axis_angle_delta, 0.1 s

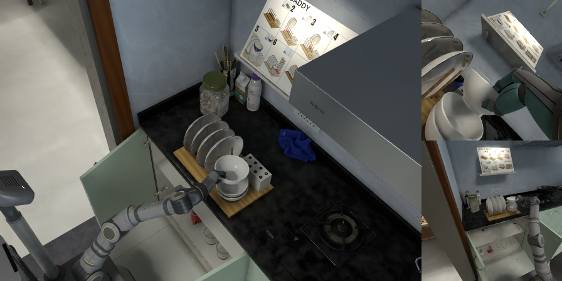R 631 -123 975, 67 9 -74, 73 10 67, 1, tips 13 31 104, 16 45 105, 4 45 104. Base. Camera 42 -844 2323, 38 51 -77, 80 -60 0

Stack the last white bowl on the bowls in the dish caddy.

position: 0.7 -0.2 -2.9; rotation: 0.33 -0.94 0.00 1.8; gripper: 0.0; thumb: 0.3 2.4 -1.1; index: 0.0 -1.0 -0.4; middle: 0.0 -0.7 -0.4
base: 0.0 0.0 0.0
